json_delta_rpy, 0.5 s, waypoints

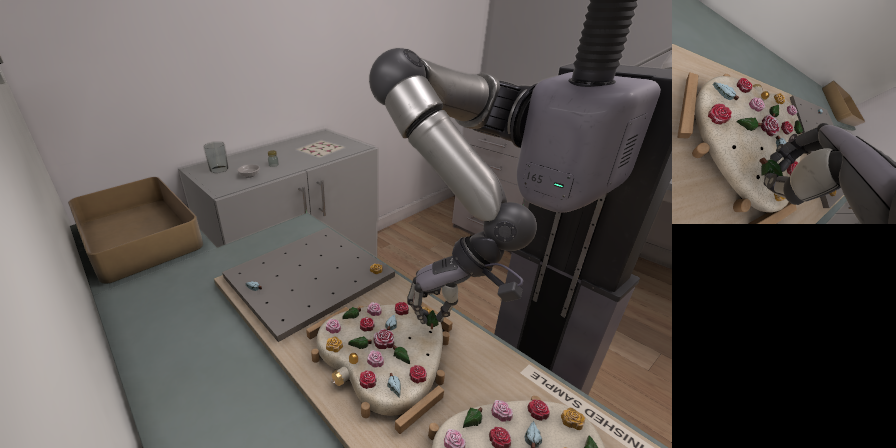R 403 -7 92, 0 0 -100, 66 -75 0, 12, tips 12 26 104, 20 51 106, 6 50 104, -9 36 47. Base. Camera 808 309 569, -49 -71 -51, -81 59 -5

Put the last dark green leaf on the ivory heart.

{"arm": {"position": {"x": 1.0, "y": -0.9, "z": -12.5}, "rotation": {"roll": 0.1, "pitch": 0.0, "yaw": 0.0}, "grip": 0.00, "thumb": {"thumb_x": 1.9, "thumb_y": 12.7, "thumb_z": -3.7}, "index": {"index_x": -1.7, "index_y": -9.6, "index_z": -3.1}, "middle": {"middle_x": -0.3, "middle_y": -4.0, "middle_z": -1.7}, "ring": {"ring_x": 0.0, "ring_y": 0.0, "ring_z": -0.1}}, "base": {"forward": 0.2, "left": 0.0, "turn_left": 0.0}}
